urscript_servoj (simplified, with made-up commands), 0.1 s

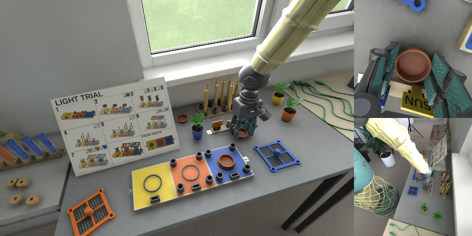R joints 128 9 5 106 -23 -24 42, 714 -247 25, -1 0 -100, 43 91 0, 49. Torso joints 598. Base. Camera 491 210 517, 61 -44 -66, -64 -77 -8
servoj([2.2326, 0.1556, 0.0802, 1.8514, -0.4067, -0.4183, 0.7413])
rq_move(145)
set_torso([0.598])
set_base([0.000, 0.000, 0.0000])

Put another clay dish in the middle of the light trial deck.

servoj([2.2628, 0.1539, 0.0844, 1.8608, -0.3989, -0.4396, 0.7398])
rq_move(148)
set_base([0.000, 0.000, -0.0003])
